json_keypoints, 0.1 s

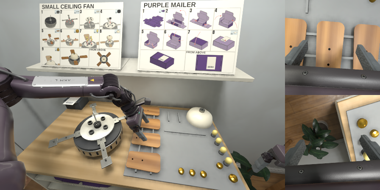R 435 -359 942, 0 0 -100, 0 100 0, 110. L 478 127 935, 9 -47 -88, -98 -19 0, 96. Base. Head 19 34. Camera 140 27 1379, 78 26 -56, 32 -95 0
{"right": {"points": [435.0, -358.6, 1061.8, 434.7, -423.7, 941.9, 434.6, -293.7, 941.8]}, "left": {"points": [467.1, 183.7, 1039.9, 420.3, 116.1, 934.8, 534.8, 137.9, 934.5]}, "base": [0.0, 0.0, 0.000], "head": [0.325, 0.596]}

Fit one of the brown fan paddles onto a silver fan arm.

{"right": {"points": [434.4, -358.3, 1062.2, 434.2, -423.4, 942.3, 434.1, -293.4, 942.2]}, "left": {"points": [468.0, 181.6, 1038.7, 421.8, 113.1, 934.1, 536.2, 135.2, 933.9]}, "base": [0.0, -0.2, 0.000]}
